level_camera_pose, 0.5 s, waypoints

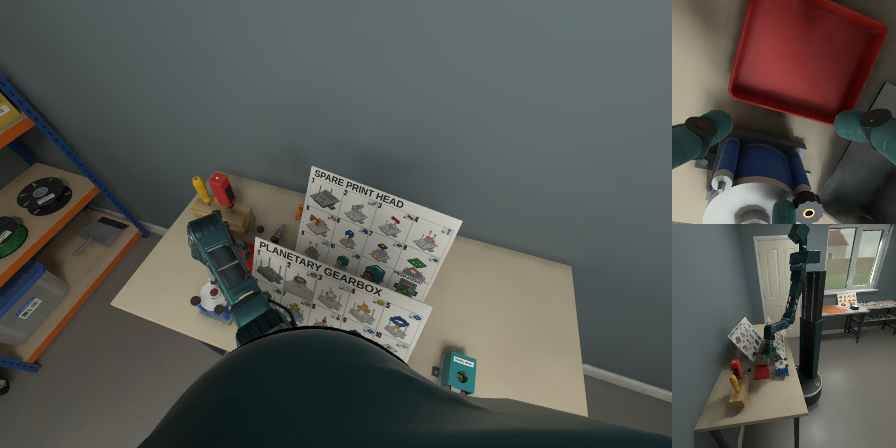R -301 763 384, 12 99 3, 85 -9 -51, 82, tips 0 -48 152, 41 24 152, -45 26 153. Base. Camera 861, 0 82 57, 100 0 0
R425691346512599503585491449082t500500500i500500500m500500500 B500500500

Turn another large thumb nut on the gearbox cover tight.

R435691348511599503585492449079m504498499
